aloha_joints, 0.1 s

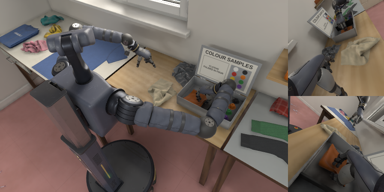R joints 55 60 -57 72 115 -80 -86, 522 -364 30, 1 8 -100, 5 100 8, 23, tips 15 28 124, 24 66 126, 6 66 126, -10 41 62, -21 39 58. L joints 102 39 -110 104 96 -39 1, 525 59 122, -1 0 -100, -47 88 0, 72, tips 15 12 123, 15 -106 124, 6 -43 74, -10 -40 66, -21 -39 59. Torso joints 600. Base. Camera -259 -649 1006, 47 47 -75, 61 -79 -11
[1.777, 0.681, -1.913, 1.815, 1.677, -0.683, 0.011, 0.75, 0.015, 0.012, 0.123, 0.015, -0.106, 0.124, 0.006, -0.043, 0.074, -0.010, -0.040, 0.066, -0.021, -0.039, 0.059, 0.951, 1.048, -0.996, 1.249, 2.006, -1.402, -1.494, 0.24, 0.015, 0.028, 0.124, 0.024, 0.066, 0.126, 0.006, 0.066, 0.126, -0.010, 0.041, 0.062, -0.021, 0.039, 0.058, 0.600, 0.000, 0.000, 0.000]

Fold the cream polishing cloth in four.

[1.777, 0.681, -1.913, 1.815, 1.677, -0.683, 0.011, 0.75, 0.015, 0.012, 0.123, 0.015, -0.105, 0.124, 0.006, -0.044, 0.073, -0.010, -0.040, 0.065, -0.021, -0.039, 0.059, 0.969, 1.052, -1.008, 1.265, 1.967, -1.407, -1.464, 0.32, 0.015, 0.025, 0.124, 0.024, 0.068, 0.126, 0.006, 0.068, 0.126, -0.010, 0.041, 0.064, -0.021, 0.039, 0.059, 0.600, 0.000, 0.000, -0.001]
